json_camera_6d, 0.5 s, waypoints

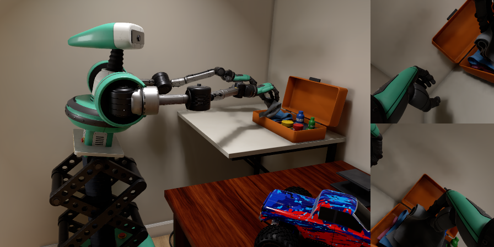R 445 -122 1565, 66 61 44, 66 -75 5, 4, tips 12 31 125, 21 49 125, 4 50 127, -12 47 122, -28 49 110. L 372 -181 1774, 47 77 43, -88 47 12, 35, tips 15 -22 124, 22 -72 125, 4 -72 125, -13 -72 122, -28 -74 109. Base. Camera 498, 1 -95 -31
{"right": {"position": [0.445, -0.122, 1.565], "rotation": [-0.361, -0.257, 0.896, 0.657, -0.752, 0.049], "gripper": 0.004, "thumb": [0.012, 0.031, 0.125], "index": [0.021, 0.049, 0.125], "middle": [0.004, 0.050, 0.127], "ring": [-0.012, 0.047, 0.122], "little": [-0.028, 0.049, 0.110]}, "left": {"position": [0.372, -0.181, 1.774], "rotation": [0.113, 0.430, -0.896, -0.875, 0.470, 0.115], "gripper": 0.035, "thumb": [0.015, -0.022, 0.124], "index": [0.022, -0.072, 0.125], "middle": [0.004, -0.072, 0.125], "ring": [-0.013, -0.072, 0.122], "little": [-0.028, -0.074, 0.109]}, "base": [0.000, 0.000, 0.000]}

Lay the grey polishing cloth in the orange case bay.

{"right": {"position": [0.445, -0.125, 1.565], "rotation": [-0.360, -0.258, 0.896, 0.657, -0.752, 0.048], "gripper": 0.000, "thumb": [0.016, 0.045, 0.121], "index": [0.020, 0.043, 0.123], "middle": [0.005, 0.044, 0.123], "ring": [-0.012, 0.048, 0.122], "little": [-0.028, 0.049, 0.110]}, "left": {"position": [0.373, -0.184, 1.774], "rotation": [0.113, 0.429, -0.896, -0.874, 0.471, 0.116], "gripper": 0.034, "thumb": [0.015, -0.022, 0.124], "index": [0.021, -0.072, 0.125], "middle": [0.004, -0.072, 0.125], "ring": [-0.012, -0.072, 0.122], "little": [-0.028, -0.074, 0.109]}, "base": [0.000, 0.000, 0.000]}
